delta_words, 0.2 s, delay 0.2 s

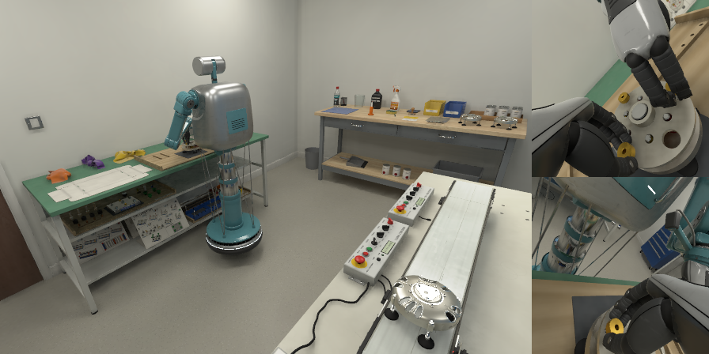R -592 621 2254, -1 100 0, 3 0 -100, 18, tips 15 30 124, 24 63 125, 6 64 125. L -667 632 2166, 0 100 0, 66 0 -76, 18, tips 15 -29 124, 24 -61 125, 7 -63 125. Base. Camera 739, -2 41 91, 100 4 0

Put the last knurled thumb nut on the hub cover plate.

R down 3 near 5 ccw 3 close 15t500509498i499496499m500494498 L down 3 tipaway 0 close 15t500490497i499504499m500504499
